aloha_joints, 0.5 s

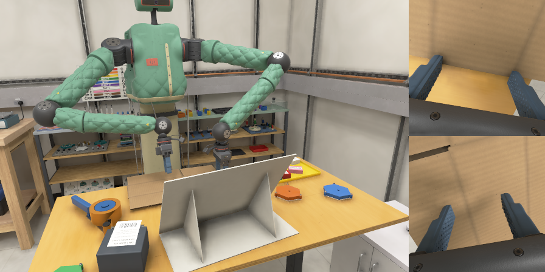R joints 55 39 -92 118 35 -81 -5, 614 -71 58, 34 -1 -94, 94 0 34, 61. L joints 81 40 -121 105 71 -57 -17, 661 180 19, 0 0 -100, -100 1 0, 85. Torso joints 829. Base. Camera 1733 -238 570, -91 29 -30, 31 95 -3
[1.422, 0.693, -2.120, 1.839, 1.236, -0.989, -0.295, 0.78, 0.963, 0.677, -1.598, 2.057, 0.602, -1.409, -0.091, 0.55, 0.829, 0.000, 0.000, 0.000]

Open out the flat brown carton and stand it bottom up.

[1.425, 0.685, -2.135, 1.833, 1.234, -0.979, -0.288, 0.78, 0.857, 0.736, -1.884, 2.269, -0.318, -1.582, 0.235, 0.36, 0.828, 0.000, 0.000, 0.000]
